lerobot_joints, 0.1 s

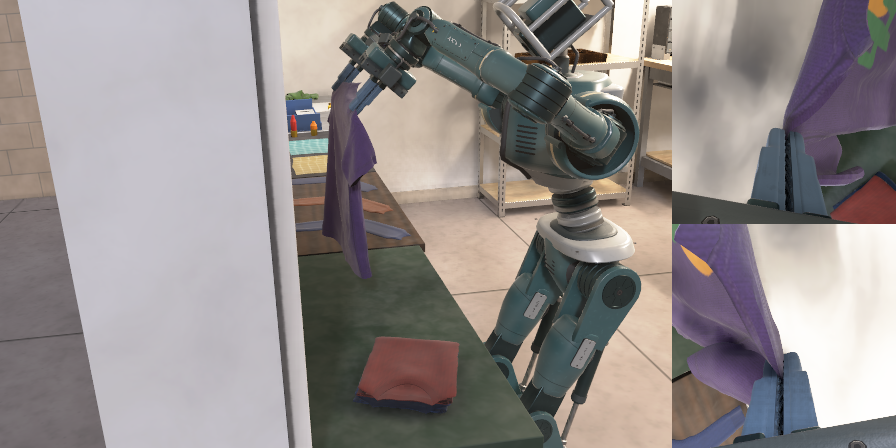R joints 121 37 -84 100 80 -90 -27, 528 -141 1294, 68 0 -73, 73 -1 68, 2. L joints 123 40 -87 101 86 -81 -27, 529 135 1295, 67 -15 -73, -74 -6 -67, 2. Torso joints 434. Base. Camera 752 1541 1555, -11 -93 -34, -99 14 -5
{"right_j1.pos": 120.6, "right_j2.pos": 36.8, "right_j3.pos": -84.0, "right_j4.pos": 100.4, "right_j5.pos": 80.2, "right_j6.pos": -90.4, "right_j7.pos": -26.7, "right_grip.pos": 2, "left_j1.pos": 122.8, "left_j2.pos": 40.5, "left_j3.pos": -87.0, "left_j4.pos": 100.8, "left_j5.pos": 86.3, "left_j6.pos": -80.9, "left_j7.pos": -26.5, "left_grip.pos": 2, "t1.pos": 434.0, "forward.pos": 0.0, "left.pos": 0.0, "turn_left.pos": 0.0}

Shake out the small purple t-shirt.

{"right_j1.pos": 120.6, "right_j2.pos": 36.9, "right_j3.pos": -84.0, "right_j4.pos": 100.4, "right_j5.pos": 80.1, "right_j6.pos": -90.4, "right_j7.pos": -26.7, "right_grip.pos": 0, "left_j1.pos": 122.8, "left_j2.pos": 40.5, "left_j3.pos": -87.0, "left_j4.pos": 100.8, "left_j5.pos": 86.3, "left_j6.pos": -80.9, "left_j7.pos": -26.5, "left_grip.pos": 0, "t1.pos": 434.0, "forward.pos": 0.1, "left.pos": 0.1, "turn_left.pos": 0.0}
